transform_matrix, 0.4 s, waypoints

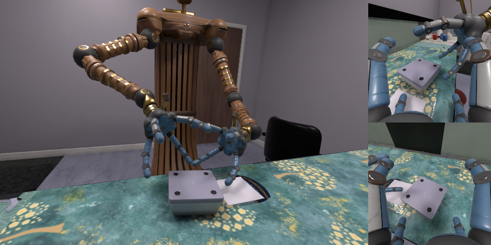R 841 -244 143, 82 28 -50, -11 -78 -61, 195, tips 0 -120 174, 118 0 174, 0 118 174, -119 0 174. L 810 -115 118, 36 -92 -12, -63 -34 70, 195, tips 0 116 175, 116 0 175, 0 -116 175, -116 0 176. Camera 1316 -381 365, -92 30 -24, 30 95 4
right matrix: 0.566 -0.109 0.817 0.841 -0.557 -0.782 0.282 -0.244 0.608 -0.614 -0.503 0.143; gripper: 0.195; thumb: 0.000 -0.120 0.174; index: 0.118 0.000 0.174; middle: 0.000 0.118 0.174; ring: -0.119 0.000 0.174
left matrix: 0.686 -0.631 0.362 0.810 0.176 -0.339 -0.924 -0.115 0.706 0.698 -0.121 0.118; gripper: 0.195; thumb: 0.000 0.116 0.175; index: 0.116 0.000 0.175; middle: 0.000 -0.116 0.175; ring: -0.116 0.000 0.176

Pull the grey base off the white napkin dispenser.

right matrix: 0.420 -0.305 0.855 0.869 -0.674 -0.735 0.069 -0.227 0.607 -0.605 -0.515 0.156; thumb: 0.000 -0.133 0.162; index: 0.134 0.000 0.163; middle: 0.000 0.134 0.163; ring: -0.135 0.000 0.163
left matrix: 0.687 -0.632 0.359 0.794 0.175 -0.335 -0.926 -0.073 0.705 0.699 -0.120 0.126; ring: -0.116 0.000 0.175
